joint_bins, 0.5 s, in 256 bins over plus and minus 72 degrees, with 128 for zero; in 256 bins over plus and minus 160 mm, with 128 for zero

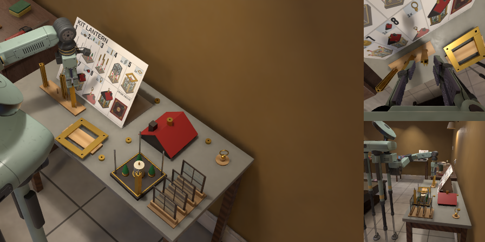R joints -79 104 77 104 73 99 10, 655 197 171, 0 0 -100, -62 -78 0, 42. Torso joints 618. Base. Camera -303 -812 1504, 59 30 -75, 54 -84 8

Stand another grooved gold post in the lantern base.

127 123 134 133 134 123 126 64 128 128 128 128
